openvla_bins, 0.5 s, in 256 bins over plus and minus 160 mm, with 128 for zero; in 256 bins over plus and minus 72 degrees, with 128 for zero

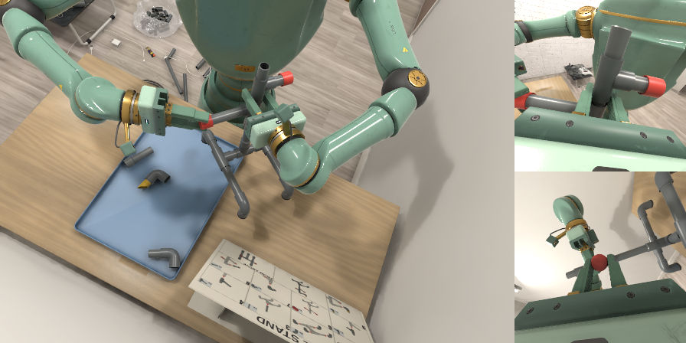R -113 -104 681, 97 16 18, -23 35 91, 26. L -7 -165 699, -45 -77 44, 88 -33 34, 25. Base. Camera 921, 12 -36 -92

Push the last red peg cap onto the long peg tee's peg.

134 126 131 128 128 128 0 128 129 129 128 128 128 1 128 128 128
